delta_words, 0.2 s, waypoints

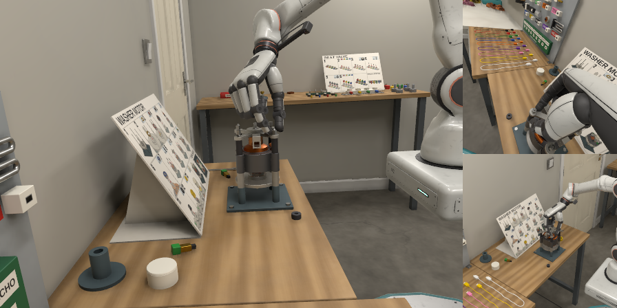R 89 168 848, 23 94 -25, -71 -1 -70, 8, tips 22 47 177, 22 90 179, 9 62 106, -14 57 94, -31 56 84. Base. Camera 1165, -2 27 96, 100 6 0

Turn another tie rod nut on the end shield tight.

R left 17 down 1 near 19 tipaway 0 close 2t500500500i500495499m500500500l500500500 B500500500
